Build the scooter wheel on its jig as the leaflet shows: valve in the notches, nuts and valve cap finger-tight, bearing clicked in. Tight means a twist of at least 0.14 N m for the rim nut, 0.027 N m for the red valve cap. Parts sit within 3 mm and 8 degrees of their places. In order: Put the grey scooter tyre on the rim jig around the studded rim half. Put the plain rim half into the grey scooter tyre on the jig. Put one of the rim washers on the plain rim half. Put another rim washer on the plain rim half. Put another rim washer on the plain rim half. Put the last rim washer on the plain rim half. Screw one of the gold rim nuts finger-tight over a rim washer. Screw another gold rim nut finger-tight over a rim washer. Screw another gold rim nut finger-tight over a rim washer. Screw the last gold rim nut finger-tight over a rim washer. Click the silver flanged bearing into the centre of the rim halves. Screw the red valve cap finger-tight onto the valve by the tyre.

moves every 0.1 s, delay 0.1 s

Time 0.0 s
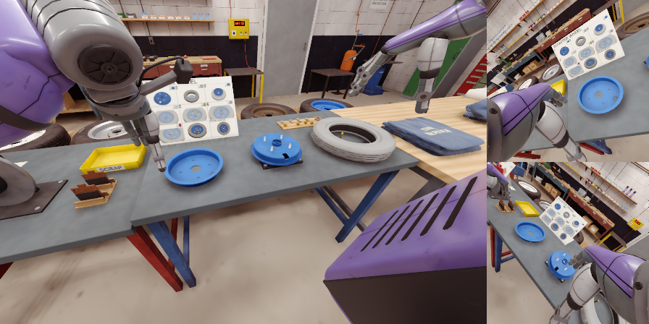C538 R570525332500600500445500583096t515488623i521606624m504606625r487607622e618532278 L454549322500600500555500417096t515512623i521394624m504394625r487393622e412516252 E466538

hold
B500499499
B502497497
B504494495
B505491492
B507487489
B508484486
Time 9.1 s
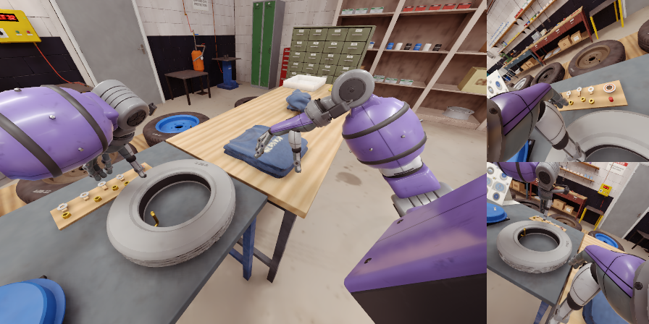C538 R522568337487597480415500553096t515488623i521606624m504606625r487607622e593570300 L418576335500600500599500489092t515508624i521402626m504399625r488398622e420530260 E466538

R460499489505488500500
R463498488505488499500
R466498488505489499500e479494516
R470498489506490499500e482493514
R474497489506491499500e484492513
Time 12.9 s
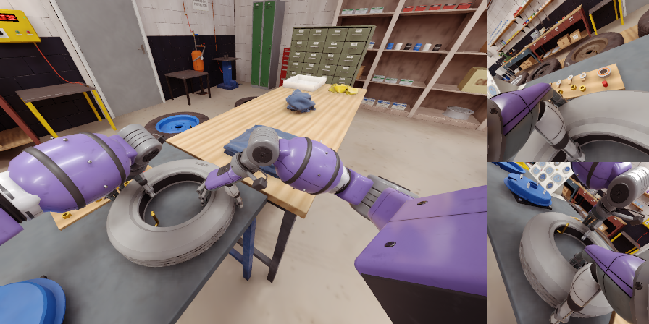C538 R486597324500600500401500511093t515493624i521601625m504601625r488602622e578573308 L418597335499600500599501489092t515508624i521402626m504399625r488398622e420541260 E466538

Rt500505500r500495500 Lt500494500m500505500r500505500
Rt500505500i500495500m500495500r500495500 Lt500495500i500493498m500505500r500505500
Rt500505500i500495500r500495500 Lt500494500m500505500r500505500
Rt500505500i500495500m500495500r500495500 Lt500494500m500505500r500505500
Rt500505500i500495500m500495500r500495500 Lt500494500m500505500r500505500
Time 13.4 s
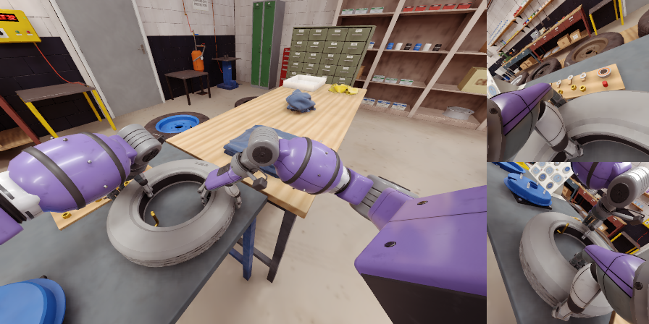C538 R486597324500600500401500511076t515502624i521592625m504594625r488594622e578573308 L418597335499600500599501489080t515498624i521400626m504407625r488406622e420541260 E466538

Rt500505500i500495500m500495500r500495500 Lt500495500m500505500r500505500
Rt499500500i500499500m500495500r499500500 Lt500499500m500505500r500505500
Rt500502500i500499500m500500499 Lt500492500i500503501m500502500r500497500
Rt501517499i500491500m500496499r500498500 Lt501476498i500512503m500506499
Rt502533496i500482499m500492499r501496500 Lt502461493i500520503m500510498
Rt503543492i499476498m500488499r501493500 Lt503460491i499520502m500513498r500502500
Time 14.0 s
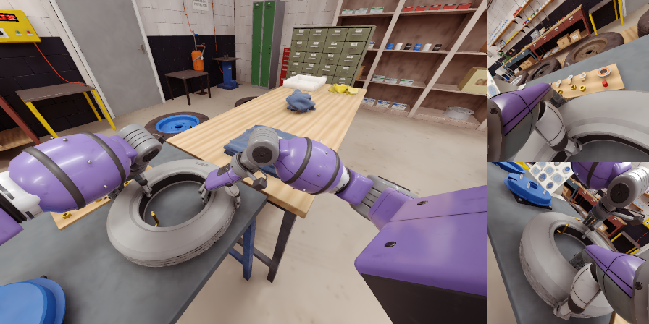C538 R486597324500600500401500511069t515505624i521588625m504589625r487591622e578573308 L418597335500600500599500489071t515493624i521402627m504410625r488409622e420541260 E466538

Rt503541492 Lt503460491i499518502m500517498r500506500
Rt503542491i500474497m500486498r500493500 Lt503460490i500516501m500518497
Li500516501r500506500
Lt503459490
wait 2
R500493500 L498493500
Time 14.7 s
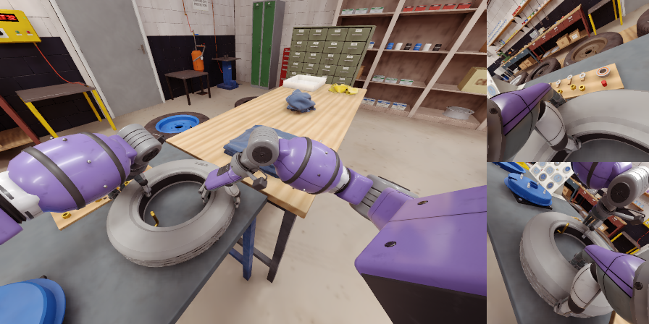C538 R486597324500600500401500511066t515507624i521587625m504589625r488590622e578573308 L418597335500600500599500489066t515491625i521408628m504410625r487410622e420541260 E466538

R500484500 L499484500
R500472500 L499472500
R500462499 L499464499
R500458501500498500500 L499459496500497500500
R501460503500495501500 L499459491500494500500e497478498
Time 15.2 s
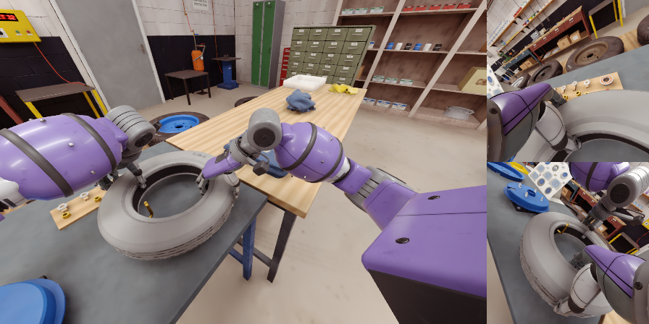C538 R486585324500600500401500510066t516507624i521587625m504589625r488590622e576570311 L418585334500600501599500489066t515491625i521408628m504410625r487410622e419536259 E466538

R501468508500488501500 L498468479500487501500e493477494
R500480513500481501500 L499479465500480501500e489477491
R497490515500477500500 L500490459500476501500e487479487
R494495515501476500500 L502496457500475500500e488483488
R492497515501476501500 L505498458499475500500e491482489
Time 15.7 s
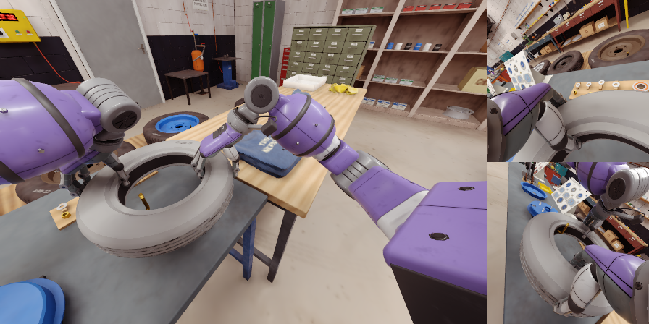C539 R485573330500600500402500479066t516507625i521587625m504588625r488590622e568564317 L418573319500600502598500520066t515490625i521408628m504410625r487410622e414525255 E466538

R491498513500477501500e486495505 L507498460499476500500e494480490
R493498508500485500500e481496506 L506498474499484500500e498484494
R497498504500493500500e486501503 L503499486499491500500e501491498
R499497502 Le501496500
hold
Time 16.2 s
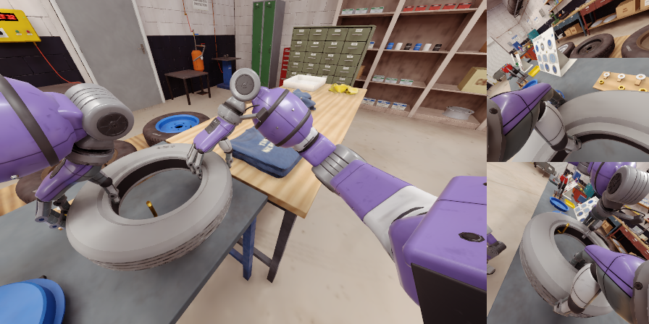C539 R482573335500600500412500452066t516507625i521587625m504589625r488590622e557562321 L420573305500600502588499547066t515491625i521409628m503410625r487411622e411517250 E466538

L500499499
hold
hold
Rt501542491 B500500506
B500500517
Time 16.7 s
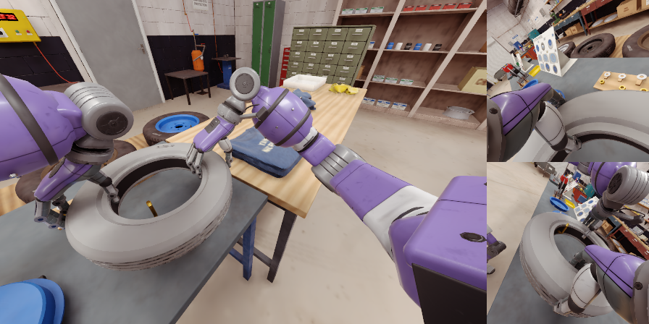C539 R482573335500600500412500452066t516507625i521587625m504589625r488590622e557562321 L420573305500600501588499547066t515491625i521409628m504410625r487411622e411517250 E466538

Lt502459490i500513501m501517498 B500500530
R500498499 B500500541
B500499550
B500499559
B500499566
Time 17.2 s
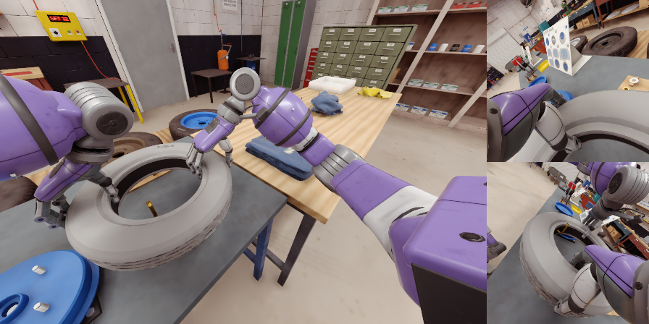C539 R482573335500600500412500452066t515507625i521587625m504589625r488590622e560562320 L420573305500600501588499547066t515491625i521408628m504410625r487411622e412517253 E466538

B499500571
B499500576
B500499577
B500499577
B500499572
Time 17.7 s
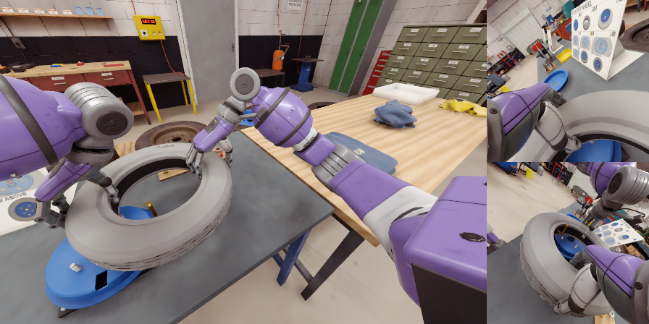C538 R482573335500600500412500452066t515507625i521587625m504589625r488590622e560562320 L420573305500600501588499547066t515491625i521408628m504410625r487410622e412517253 E466538

B500499569
B500499562
B500500553
B500500545
B500500533
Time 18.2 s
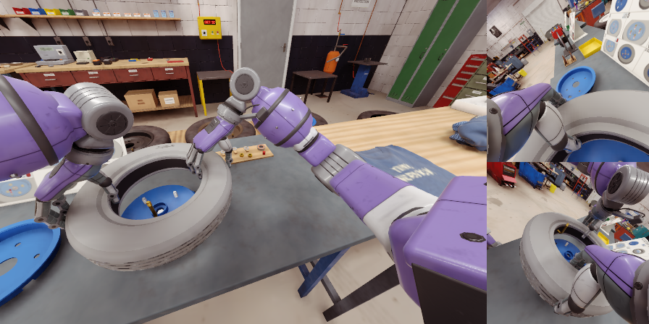C539 R482573335500600500412500452066t515507625i521587625m504589625r488590622e559562320 L420573305500600501588499547066t515491625i521408628m504410625r487410622e411517252 E466538

B500500521
B500500509
hold
hold
R505505500500501500500 L504505502500501500500e504497503
